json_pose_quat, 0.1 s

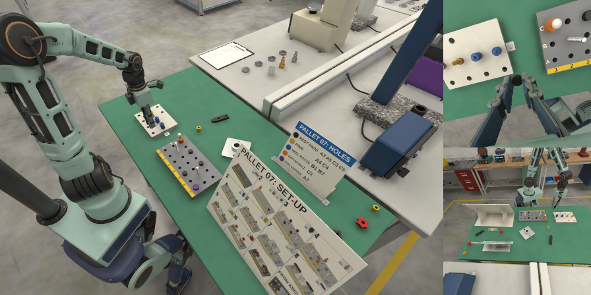R 383 108 980, 1 1 -100, -41 -91 -1, 19. Base. Camera -94 -503 1655, 56 31 -77, 47 -88 -2
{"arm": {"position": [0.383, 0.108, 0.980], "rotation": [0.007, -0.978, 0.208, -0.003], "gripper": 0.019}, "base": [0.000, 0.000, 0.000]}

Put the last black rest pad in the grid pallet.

{"arm": {"position": [0.359, 0.058, 0.978], "rotation": [0.003, -0.978, 0.208, -0.001], "gripper": 0.000}}
